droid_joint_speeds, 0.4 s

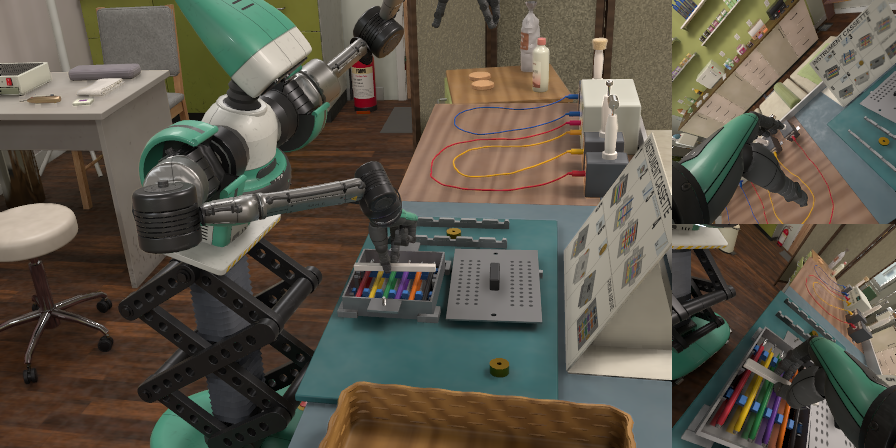R joints 131 66 -114 113 131 -64 -61, 444 -162 73, 2 1 -100, -13 99 0, 6, tips 14 34 124, 23 55 126, 5 56 125, -10 43 56, -22 42 51. L joints 140 55 -68 91 89 -111 35, 480 280 410, 0 0 -100, -100 0 0, 96, tips 15 12 123, 21 -106 124, 4 -106 125, -13 -107 122, -28 -104 102. Torso joints 148. Base. Camera 893 -1366 765, -37 82 -43, 92 38 -8

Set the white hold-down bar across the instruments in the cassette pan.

[-0.05, 0.00, -0.01, 0.01, -0.03, 0.05, -0.01, 1.00, 0.000, 0.000, 0.000, 0.000, 0.000, 0.000, 0.000, 0.000, 0.000, 0.000, 0.000, 0.000, 0.000, 0.000, 0.000, 0.00, 0.00, 0.00, 0.00, 0.00, 0.00, 0.00, 0.00, 0.000, 0.000, 0.000, 0.000, 0.000, 0.000, 0.000, 0.000, 0.000, 0.000, 0.000, 0.000, 0.000, 0.000, 0.000, 0.000, 0.000, 0.000, 0.000]
